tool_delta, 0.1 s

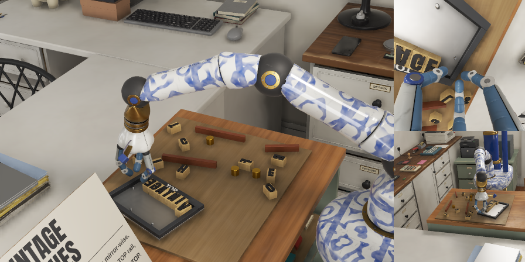R -204 937 1280, -13 99 11, -69 -17 70, 22, tips 0 -34 147, 11 6 147, -10 6 146. Base. Camera 988, -2 54 84, 100 5 0

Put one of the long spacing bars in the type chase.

R500503491500500499501t500500500i500500500m500500500 B500500500
